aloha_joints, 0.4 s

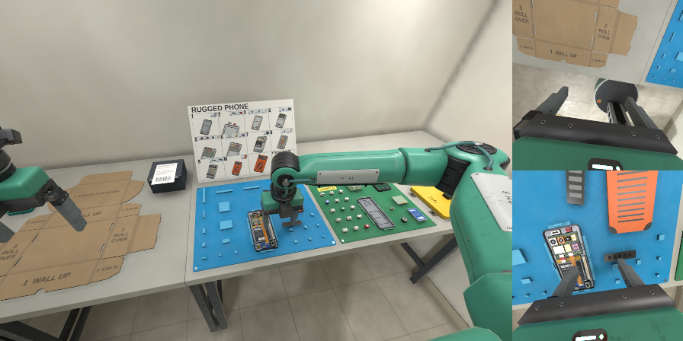R joints 87 43 -97 116 -96 83 74, 506 -162 34, 0 0 -100, -1 -100 0, 76. L joints 104 69 -82 125 -73 104 -122, 432 324 236, 0 0 -100, 0 -100 0, 110. Torso joints 600. Base. Camera 139 -15 550, 77 -15 -62, -19 -98 0
[1.818, 1.209, -1.429, 2.185, -1.278, 1.820, -2.122, 1.00, 1.523, 0.749, -1.689, 2.019, -1.677, 1.452, 1.288, 0.69, 0.600, 0.000, 0.000, 0.000]

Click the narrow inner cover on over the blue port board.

[1.818, 1.208, -1.429, 2.184, -1.278, 1.820, -2.122, 1.00, 1.534, 0.848, -1.718, 2.011, -1.677, 1.425, 1.188, 0.69, 0.600, 0.000, 0.000, 0.000]
